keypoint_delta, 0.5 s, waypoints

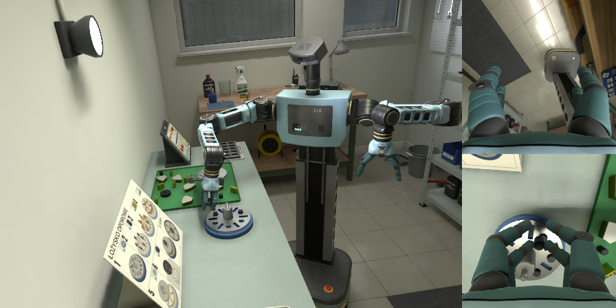R -148 694 1113, -20 98 -2, -18 -2 98, 20, tips 19 -18 131, 19 18 131, -19 16 130, -19 -15 131. L 497 575 1058, 0 100 0, -91 0 42, 112, tips 19 66 131, 19 -66 131, -19 -66 131, -19 66 131. Base. Camera 783, -3 40 92, 100 8 0

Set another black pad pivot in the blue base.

R508518454504500497499501487t500500500i500500500m500487496r500513495 L500500500500500500500500500
